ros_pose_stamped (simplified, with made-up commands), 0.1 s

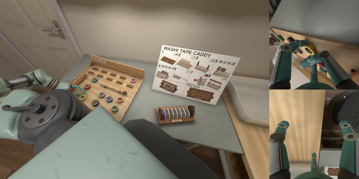R 303 -469 151, 0 0 -100, 0 100 0, 142, tips 0 -82 147, 71 41 147, -71 41 147. L 125 579 16, 40 -49 -78, -49 60 -63, 46, tips 0 -29 103, 28 -16 147, -27 -16 147. Base. Head 42 52. Camera 78 50 592, 46 41 -78, 66 -75 0
right_pose: {position: {x: 0.3032, y: -0.4687, z: 0.1510}, orientation: {x: 0.000, y: -1.000, z: 0.000, w: 0.001}}
right_gripper: {position: 0.1421}
right_thumb: {thumb_x: 0.0000, thumb_y: -0.0818, thumb_z: 0.1467}
right_index: {index_x: 0.0707, index_y: 0.0408, index_z: 0.1467}
right_middle: {middle_x: -0.0707, middle_y: 0.0408, middle_z: 0.1467}
left_pose: {position: {x: 0.1247, y: 0.5791, z: 0.0156}, orientation: {x: -0.318, y: 0.887, z: -0.315, w: 0.113}}
left_gripper: {position: 0.0456}
left_thumb: {thumb_x: 0.0000, thumb_y: -0.0288, thumb_z: 0.1026}
left_index: {index_x: 0.0280, index_y: -0.0161, index_z: 0.1472}
left_middle: {middle_x: -0.0272, middle_y: -0.0155, middle_z: 0.1474}
base: {forward: 0.0000, left: 0.0000, turn_left: 0.000}
head: {pan: 0.726, tilt: 0.901}

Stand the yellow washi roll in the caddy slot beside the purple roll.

right_pose: {position: {x: 0.3030, y: -0.4685, z: 0.1512}, orientation: {x: 0.000, y: -1.000, z: 0.000, w: 0.001}}
left_pose: {position: {x: 0.1245, y: 0.5792, z: 0.0154}, orientation: {x: -0.318, y: 0.887, z: -0.315, w: 0.113}}
left_gripper: {position: 0.0301}
left_thumb: {thumb_x: 0.0000, thumb_y: -0.0288, thumb_z: 0.1027}
left_index: {index_x: 0.0256, index_y: -0.0148, index_z: 0.1469}
left_middle: {middle_x: -0.0228, middle_y: -0.0135, middle_z: 0.1464}
head: {pan: 0.724, tilt: 0.900}
